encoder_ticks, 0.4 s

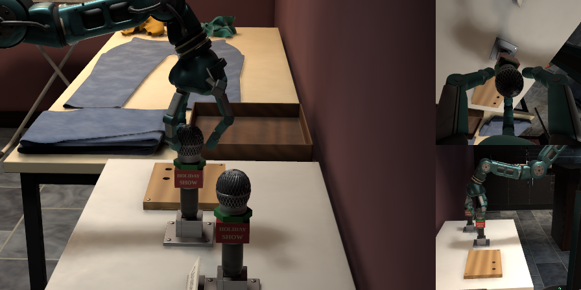R joints 17 32 71 -7 -71 -168, 565 -162 191, -12 6 -99, -87 48 13, 57, tips 0 -37 152, 32 18 152, -32 19 153. Torso joints 842. Base. Camera 157 -1304 605, 35 87 -33, 93 -37 1
2247,2410,2858,1974,1238,134,57,0,-37,152,32,18,152,-32,19,153,842,0,0,2048

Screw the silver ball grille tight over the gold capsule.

2248,2409,2859,1976,1238,131,51,0,-33,152,29,17,152,-29,17,153,842,0,0,2048
